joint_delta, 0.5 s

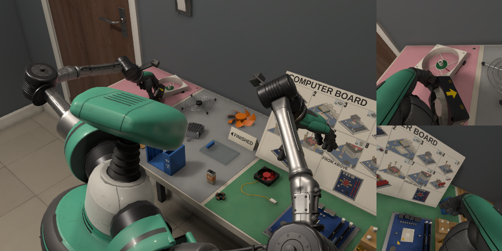R joints 141 42 -86 106 -89 93 -117, 501 -103 279, -1 0 -100, 100 0 -1, 96, tips 15 -12 123, 21 106 124, 4 106 125, -13 107 122, -28 104 102. L joints 67 124 -67 105 85 -39 63, 395 654 54, 27 -15 -95, -50 -87 -1, 74, tips 15 -3 125, 24 -92 126, 6 -93 125, -10 -43 56, -22 -41 51. Torso joints 149. Base. Camera -46 -697 901, 32 75 -58, 91 -41 -3

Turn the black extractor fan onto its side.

L749537256477793680256485t502470497i499514500m500514498r500501500l500500500
